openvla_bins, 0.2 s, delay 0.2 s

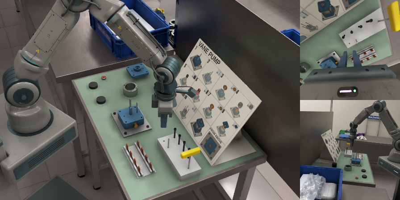R 48 77 1315, -3 76 65, -2 65 -76, 17. Base. Camera 1047, 1 -76 -65

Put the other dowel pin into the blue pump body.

130 137 131 128 128 128 39 128 128 128
